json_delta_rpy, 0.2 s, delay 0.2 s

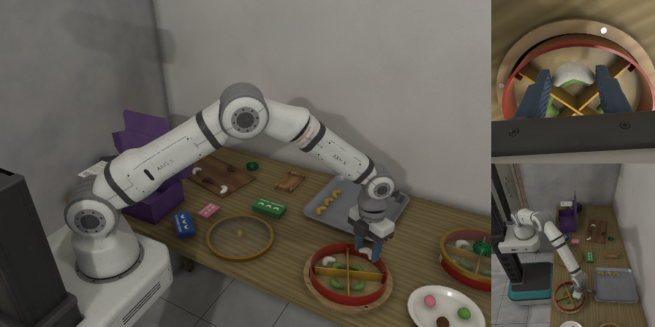R 444 -532 63, 1 0 -100, -44 -90 0, 46. Base. Camera -420 -696 835, 74 45 -51, 50 -87 -4

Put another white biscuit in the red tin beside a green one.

{"arm": {"position": {"x": 0.4, "y": -0.7, "z": -17.1}, "grip": 0.41}}
